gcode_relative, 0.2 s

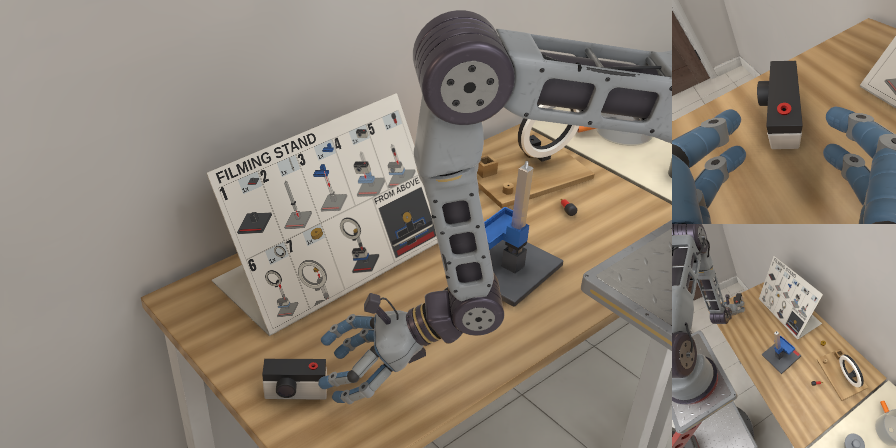R 524 470 60, 52 65 -56, 78 -62 0, 72, tips 18 -44 147, 18 44 147, -18 44 147, -18 -44 147. Camera -223 996 1030, 65 -47 -60, -60 -80 -2

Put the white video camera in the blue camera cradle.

G91 G1 X8.1 Y9.1 Z-7.6 A-0.1 B-0.2 C0.0 S66.0
M100 (thumb) 0.0 5.0 0.0
M100 (index) 0.0 -4.6 -0.1
M100 (middle) 0.0 -4.4 0.0
M100 (ring) 0.0 4.3 -0.1
